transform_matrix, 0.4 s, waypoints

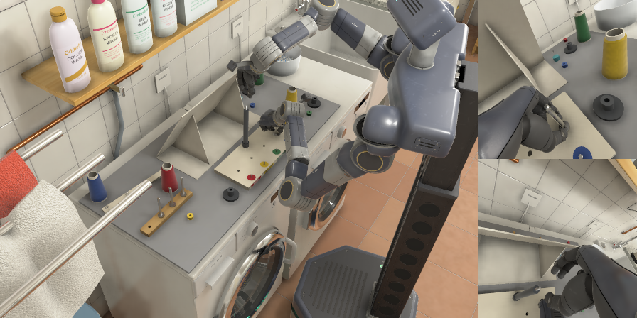R 533 -57 279, -1 0 -100, 70 -71 -1, 32, tips 15 24 125, 24 70 126, 6 71 126, -10 40 66, -21 39 60. L 454 -156 49, -7 -22 -97, -91 41 -3, 5, tips 15 -33 124, 16 -61 126, 7 -45 64, -10 -42 57, -22 -41 52. Base. Camera 68 1162 1229, 27 -66 -70, -93 -38 0
right matrix: 0.711 0.703 -0.010 0.533 0.703 -0.711 -0.002 -0.057 -0.008 -0.006 -1.000 0.279; gripper: 0.032; thumb: 0.015 0.024 0.125; index: 0.024 0.070 0.126; middle: 0.006 0.071 0.126; ring: -0.010 0.040 0.066; little: -0.021 0.039 0.060
left matrix: -0.408 -0.910 -0.072 0.454 -0.883 0.413 -0.224 -0.156 0.234 -0.028 -0.972 0.049; gripper: 0.005; thumb: 0.015 -0.033 0.124; index: 0.016 -0.061 0.126; middle: 0.007 -0.045 0.064; ring: -0.010 -0.042 0.057; little: -0.022 -0.041 0.052
base: 0.000 0.000 0.000

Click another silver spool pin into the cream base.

right matrix: 0.711 0.703 -0.010 0.534 0.703 -0.711 -0.003 -0.057 -0.009 -0.005 -1.000 0.278; thumb: 0.015 0.023 0.125; middle: 0.006 0.070 0.126
left matrix: -0.407 -0.911 -0.073 0.454 -0.883 0.412 -0.223 -0.151 0.233 -0.027 -0.972 0.125; gripper: 0.008; thumb: 0.015 -0.031 0.124; index: 0.015 -0.063 0.125; middle: 0.007 -0.043 0.072; ring: -0.010 -0.041 0.064; little: -0.022 -0.040 0.058
